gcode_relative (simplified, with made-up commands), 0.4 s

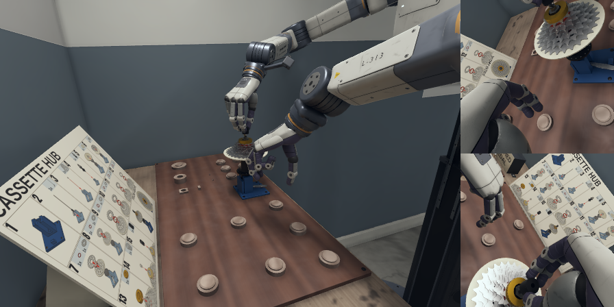R 539 14 1044, 1 1 -100, 55 84 1, 13, tips 14 32 124, 23 61 126, 6 59 125, -10 40 61, -21 40 55. L 462 177 963, 0 0 -100, -91 42 0, 61, tips 15 -8 124, 24 -85 125, 6 -85 125, -10 -40 66, -21 -39 60. Base. Camera 488 693 1210, 13 -93 -34, -99 -13 -5

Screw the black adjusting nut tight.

T1 G91 G1 X0.3 Y0.0 Z0.2 A0.1 B-0.1 C-41.0 S0.0
T1 M100 (ring) 0.1 0.4 -1.2
T1 M100 (little) -0.2 0.6 -1.0
T2 G91 G1 X0.0 Y0.0 Z0.0 A0.0 B0.0 C0.0 S61.7
